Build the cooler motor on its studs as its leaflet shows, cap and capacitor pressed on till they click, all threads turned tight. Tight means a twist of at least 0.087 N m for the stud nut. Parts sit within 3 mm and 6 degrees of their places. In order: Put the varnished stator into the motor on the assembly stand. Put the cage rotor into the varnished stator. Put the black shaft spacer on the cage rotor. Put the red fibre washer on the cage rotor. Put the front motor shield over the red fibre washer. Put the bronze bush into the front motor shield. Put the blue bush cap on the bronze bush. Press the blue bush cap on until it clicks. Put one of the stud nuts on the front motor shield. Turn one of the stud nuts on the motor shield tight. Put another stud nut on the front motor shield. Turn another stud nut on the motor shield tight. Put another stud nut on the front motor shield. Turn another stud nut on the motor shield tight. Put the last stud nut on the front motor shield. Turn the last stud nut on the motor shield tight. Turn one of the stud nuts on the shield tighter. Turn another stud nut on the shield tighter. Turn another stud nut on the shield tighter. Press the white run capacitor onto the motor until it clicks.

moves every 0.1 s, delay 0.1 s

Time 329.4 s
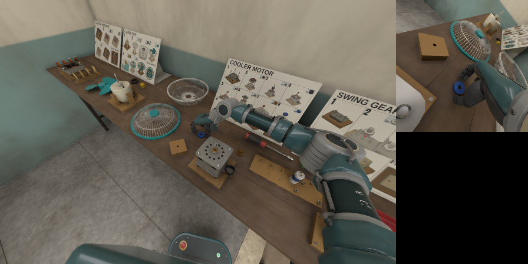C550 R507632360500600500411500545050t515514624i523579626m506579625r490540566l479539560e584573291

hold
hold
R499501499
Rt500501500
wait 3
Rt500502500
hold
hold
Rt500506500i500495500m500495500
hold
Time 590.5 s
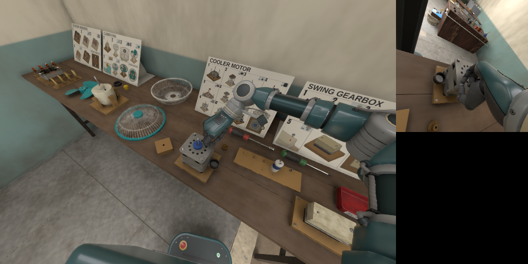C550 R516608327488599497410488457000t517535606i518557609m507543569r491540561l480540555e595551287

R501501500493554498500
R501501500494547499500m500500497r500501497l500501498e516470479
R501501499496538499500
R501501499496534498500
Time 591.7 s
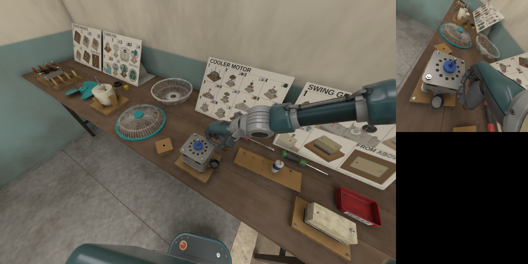C550 R517609327487599497435494576001t517536606i519557608m507545563r490542556l478542551e595514275

R501502497497519498500
R500502497496533497500
R501502497494545498500e496519514
R500501497494551498500
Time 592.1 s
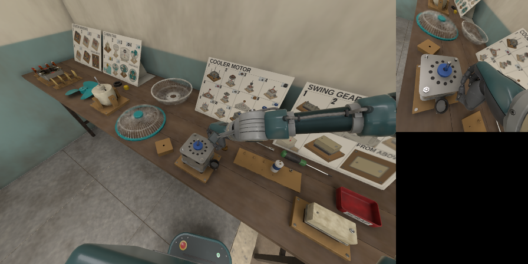C550 R517609327487599497468499595000t517536606i519557608m507545563r490542556l478542551e600524276

R499501497493554497500e466499530
R499501497493555497500
R498500497493550496500e459498528
R498500497495531497500
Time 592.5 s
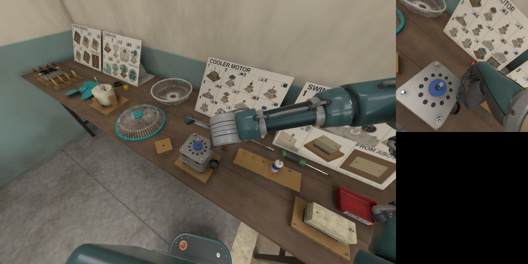C550 R517609327486599498544508590000t517536605i519557608m507545563r490542556l478542551e588525287

hold
R499501498
hold
Rt502508496i502490494
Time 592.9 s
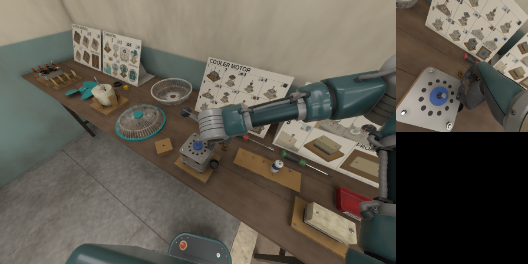C550 R517609327487599497559510580000t517536606i519557608m507545563r490542556l478542551e582525291

R499501498500496500500t500502499i500497499
R499501499501488500500t500499500i500501500
R499501499504470501500t499498500i499502500e524501485
R499501499506453502500t500498500i500503500
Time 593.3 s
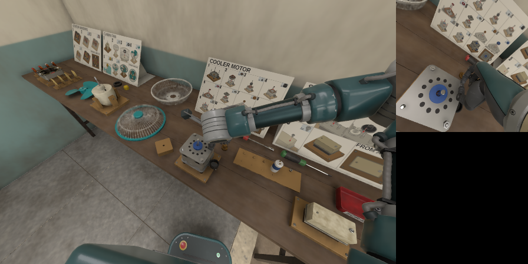C550 R517609327487599497549509587001t517535606i519557608m507545563r490542556l478542551e584525290

R499501499507445502500t500497501e542505469
R499500500508445502500t500497500i499503500
R498500500507449502500t500499500i499503501e523496476
R498500499506454502500
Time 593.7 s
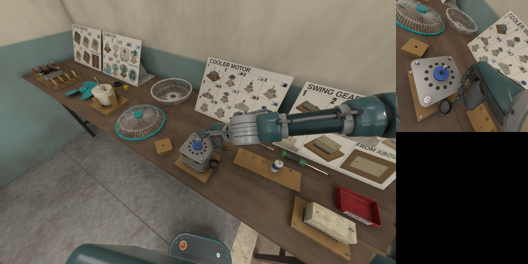C550 R517609327487599496484502599006t517532606i519560608m507545563r490542556l478542551e598526279

R498500500505463502500t500501500e494474493
R499500500504475501500
R499500500503484501500e485477501
R500500500502488501500e490487501
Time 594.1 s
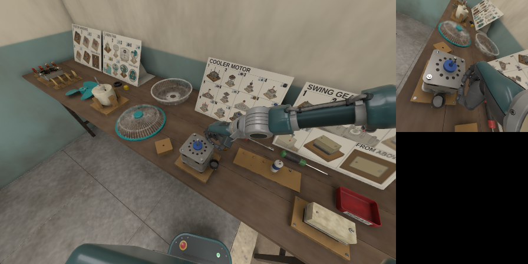C550 R517609327488599496433495574006t517532606i518562608m507545563r490542556l478542551e597517275

R500499501502489500500e501502500
R498499500502488500500i500501500m500499502r500499502l500499501e515522499
R497500499502487501500m500499505r500500503l500498504
R498500499502488501500i500500499m500500506r500499504l500499503
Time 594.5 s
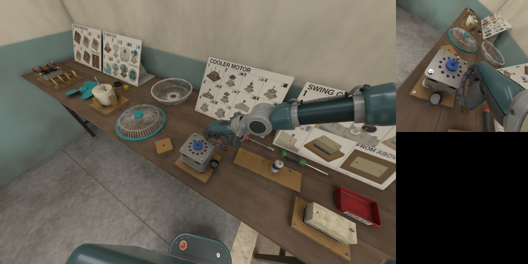C550 R517609327488599497422492562006t517532606i518563608m507544564r490542557l478541551e597517275

R499500499502488500500m500500506r500499507l501499505e519538496
R498499499503483500500t500499501m500500505r500499505e517545497
R498499499504473501500m499499504r500499505l500500503e513559500
R498499499505465502500m499500503l500500502
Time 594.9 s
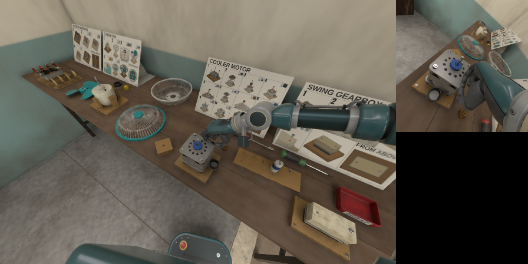C550 R517609327488599498410490542006t517532606i518562608m507544572r490541564l479540557e605534274

R499500499505457502500
R498499500507450502500m500500501e481541521
R497499499507446502500l500500501
R497500499508445502500e464515532
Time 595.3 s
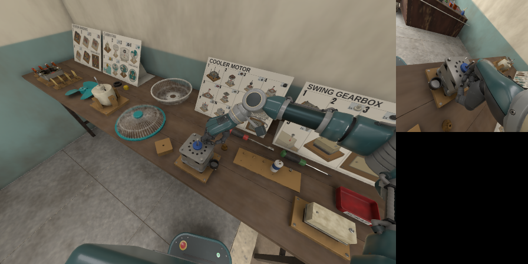C550 R517609327487599498404487477007t517531607i518563608m506544574r490540566l478540558e603554279

R497500498508444502500l500499501
R498500498508444501500l501499501e458497531
R498500498508444500500e459488527
R498499498508444500500
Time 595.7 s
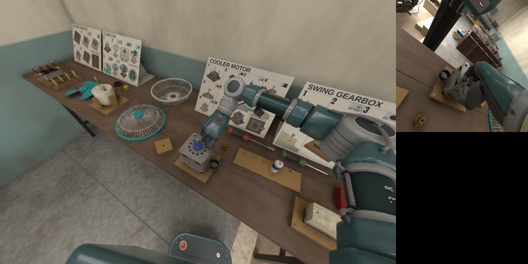C550 R516609326486599498451491413007t517531607i518563608m506543574r490540566l479539560e588558291

R498500498508444500500e464483518
R499500499509444500500e467474515
R500500499507456500500
R499500499503478499500
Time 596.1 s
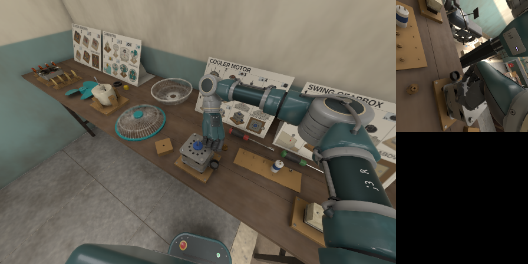C550 R516609326486599497529502404007t517531607i518563608m506543574r490540566l479539560e574551299

hold
hold
hold
Rt500505499i500495500
R499499499500501500500
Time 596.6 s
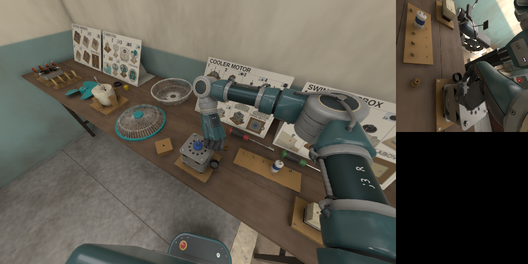C550 R516609326487599497539502408007t517531607i518563608m506543574r490540566l479539560e571549300

R499500499500505500500t500504500
R499500499499511499500t500498500i500495500
R499500500496528499500t500497500i500495500
R500499500494545499500i500495500e521506492
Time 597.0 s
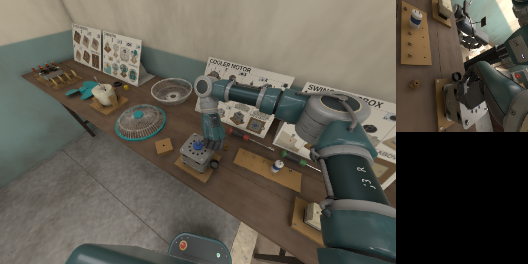C550 R516609326487599497532502405001t517534607i518558608m506543574r490540566l479539560e572550300

R500500501493554498500t501502499i501498498
R500500501493555498500t501509496i501493495m500500498r500501498l500500498e535504482
R499500501493555498500t502513494i503489492m500500497r500500497l500500497
R500499502493556498500t502513493i503488492m500500497l501500497e540500474
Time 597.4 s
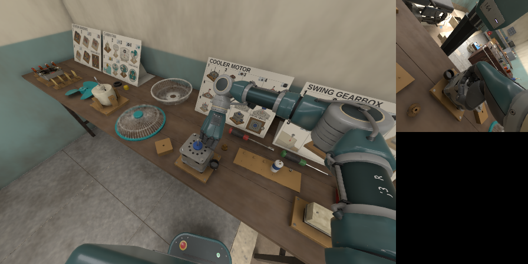C550 R516609326488599497461493408001t518534606i519556608m506543573r490540565l479539559e583552295

R500499502493556499500i503486492m500500497r500500497l501500497
R500499501493556499500t502513494m500500497r500500497e539493468
R501500501493556498500m500500497l500500498
R501500501493554498500i503486491m500500497r499500497l500500498e527477471
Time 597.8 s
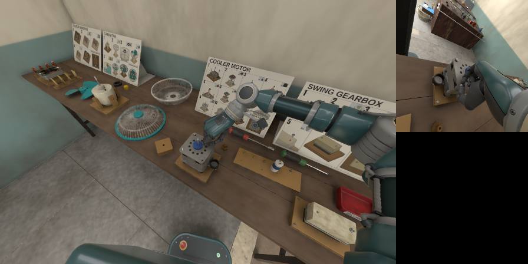C550 R516609327488599497407488467000t518535606i518556608m506544569r491540561l479539555e599551283

R501500501495546499500
R501501501496537499500t502512493m500500497r500501497l500501498e507469487
R501501500496533499500
R501501500497528499500e489454498
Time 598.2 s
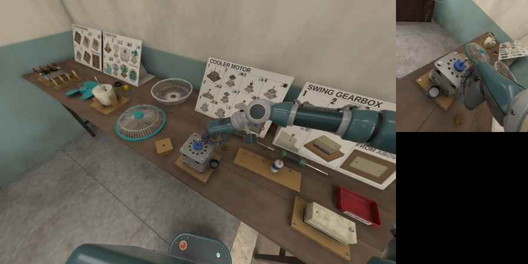C550 R517609327488599497407490534000t518536606i519556608m506544566r490540559l479539553e606540275

R501501499498522499500m500501498r499501499l500501499
R502501499498518498500e479459503
R502501498497516498500e485473502
R501501498497516499500m500501499r500501499l500501499e497494500
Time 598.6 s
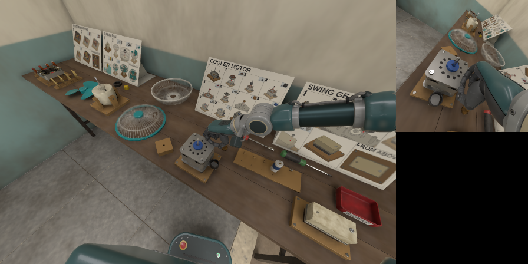C550 R517609327487599497424492565000t518536606i519556608m506544563r490541557l478541552e600521275

R501501498498516499500
R501501497498517499500e514526498
R501502497497527498500e516539501
R501501497495539497500
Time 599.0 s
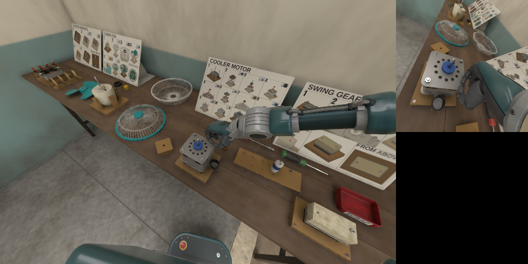C550 R517609327487599496442495581000t518536606i519556608m506545562r490542556l478542551e602524274

R501501497494548497500
R501501497493553497500
R500501497493555497500e465499532
R500501497493555497500
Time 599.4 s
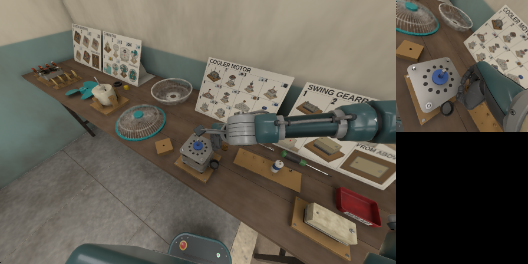C550 R517609327487599496504504600000t519536606i519556608m506545562r490542556l478542551e598533281

R500501496495543497500
R500500497497522498500e481499512
hold
hold
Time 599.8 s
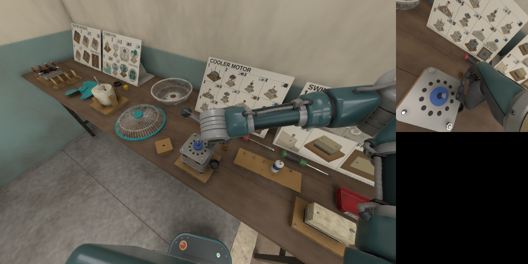C550 R517609326486599497559510580000t519535606i519556608m506545562r490542556l478542551e585532291

R500501497500495499500t500509495i502489494r500501500
R500501498501488500500t500503498i501496498
R500501498504470501500t500499500i500501500r500499500
R499501499506451501500t500498500r500499500e538503473
